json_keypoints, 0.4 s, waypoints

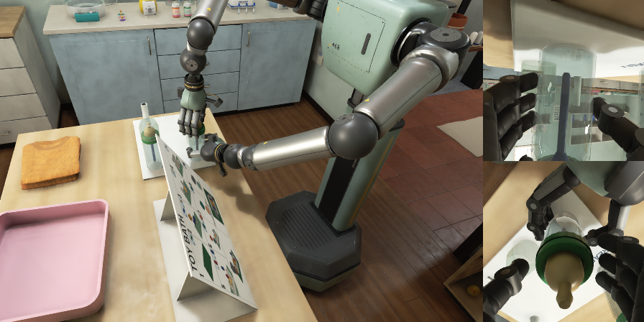R 594 -141 953, 0 -1 -100, 71 70 0, 72, tips 0 -46 145, 23 42 147, 0 44 147, -23 42 146. L 591 -132 869, 20 -88 -44, 97 22 0, 53, tips 0 36 144, 23 -32 147, 0 -34 147, -23 -33 147. Base. Camera 867 671 1569, -37 -64 -67, -89 45 6
{"right": {"points": [593.0, -140.8, 1073.5, 560.6, -173.9, 953.5, 626.4, -109.0, 953.5], "thumb": [0.0, -45.6, 144.5], "index": [23.0, 42.4, 146.5], "middle": [0.0, 44.5, 146.8], "ring": [-23.0, 41.7, 146.4]}, "left": {"points": [566.6, -26.8, 921.2, 625.9, -123.8, 868.4, 555.1, -140.1, 868.6], "thumb": [0.0, 36.3, 144.4], "index": [23.0, -32.0, 146.5], "middle": [0.0, -34.0, 146.6], "ring": [-23.0, -32.9, 146.6]}, "base": [0.0, 0.0, 0.000]}

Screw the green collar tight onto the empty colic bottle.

{"right": {"points": [594.7, -140.5, 1073.8, 602.1, -185.9, 954.2, 587.9, -97.0, 953.5], "thumb": [0.0, -44.9, 144.5], "index": [23.0, 42.8, 146.8], "middle": [0.0, 42.5, 146.8], "ring": [-23.0, 42.3, 146.3]}, "left": {"points": [566.8, -26.7, 920.9, 618.9, -125.4, 868.2, 562.6, -138.3, 868.4], "thumb": [0.0, 0.7, 131.7], "index": [23.0, -12.3, 141.7], "middle": [0.0, -13.3, 141.7], "ring": [-23.0, -10.9, 140.7]}, "base": [0.1, -0.1, 0.000]}
